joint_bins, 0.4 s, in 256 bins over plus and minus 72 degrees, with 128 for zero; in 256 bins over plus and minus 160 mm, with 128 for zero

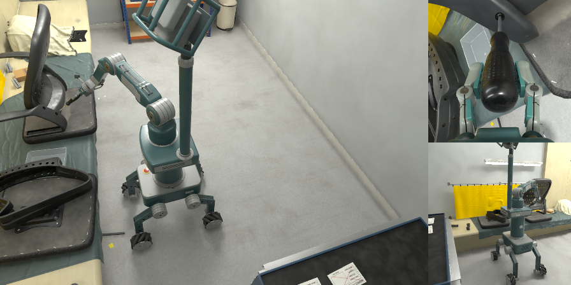R joints 63 70 69 81 46 97, 463 -552 333, 80 -1 -60, -42 -73 -55, 31. Base. Camera 192 1013 1569, -28 -59 -75, -94 33 9

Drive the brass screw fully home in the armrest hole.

128 127 129 129 128 202 0 128 128 128
